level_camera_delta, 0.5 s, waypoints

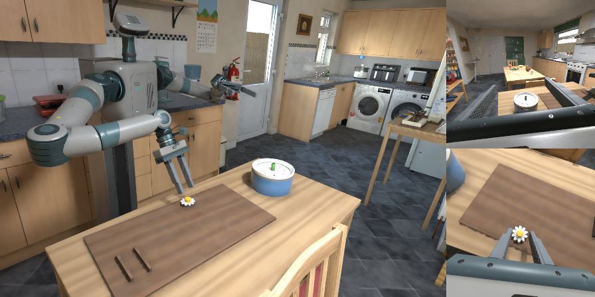R -108 504 837, 40 88 -27, -55 0 -84, 45. L 116 234 1299, 50 7 -86, -85 -13 -51, 128. Base. Camera 583, 2 38 93, 100 -6 0

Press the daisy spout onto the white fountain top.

R512537492500500500500 L500500500500500500500 B500500500
